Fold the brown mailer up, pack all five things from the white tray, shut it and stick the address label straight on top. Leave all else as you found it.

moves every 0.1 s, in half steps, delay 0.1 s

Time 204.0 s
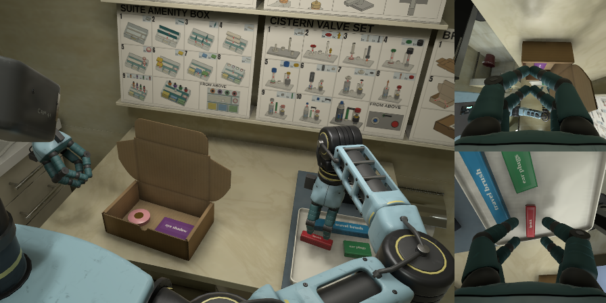C533 R562654408500600500458500409035t518475631i519526631m481526631r481474631e568603331 L421640428565571473537501593000t518506631i519492630m481493630r481506630e343592379

hold
hold
R493526500
R489552502500502500500
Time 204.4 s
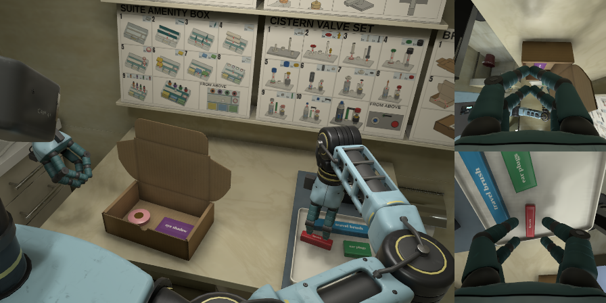C533 R562654408500600500458500409035t518475631i519526631m481526631r481474631e568603331 L421640428565571473537501593000t518506631i519492630m481493630r481506630e343592379

R490564500
R494558498t500506500i500494500m500494500r500506500
R497540498t500512500i500488500m500488500r500512500
R500522497t500506500i500494500m500494500r500506500
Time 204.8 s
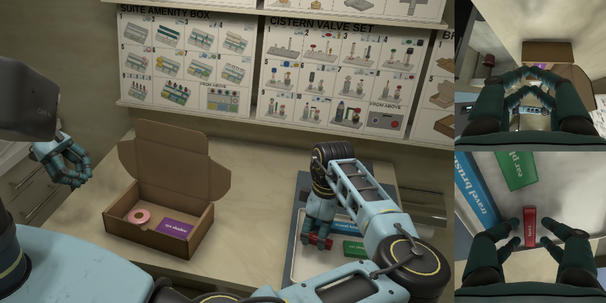C533 R560664408500600500457499410029t518478631i519523631m481523631r481477631e567606332 L421640428565571473537501593000t518506631i519492630m481493630r481506630e343592379

Rt500504499i500493498m500493498r500507498
R500502497t500508497i500486495m500487495r500514495
Rt500513495i500480492m500480492r500520492
Ri500482493m500482493
